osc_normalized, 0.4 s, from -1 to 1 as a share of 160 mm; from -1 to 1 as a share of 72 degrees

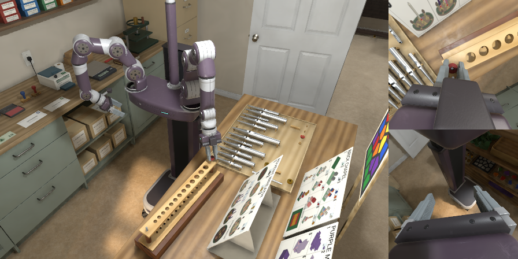R 147 -261 151, -56 48 -68, 65 76 0, 94. L 249 405 166, 22 26 -94, 74 -67 -1, 23. Base. Camera 1147 818 1147, -67 -38 -63, -49 87 0

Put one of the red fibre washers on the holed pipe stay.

[0.000, 0.000, 0.000, 0.000, 0.000, 0.000, -1.00, -0.002, 0.000, -0.048, 0.000, 0.000, 0.000, 0.68, 0.000, 0.000, 0.000]
